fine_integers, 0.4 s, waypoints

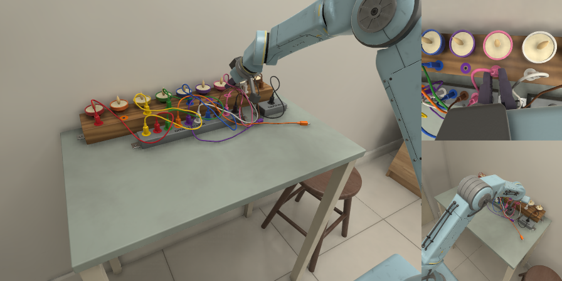R 764 -3 883, 62 16 -77, 26 -97 0, 11. Base. Camera 91 419 1244, 71 -38 -60, -45 -89 2
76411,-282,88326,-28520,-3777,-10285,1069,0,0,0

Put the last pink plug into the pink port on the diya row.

76409,-223,86495,-28494,-3771,-10385,0,18,1,1
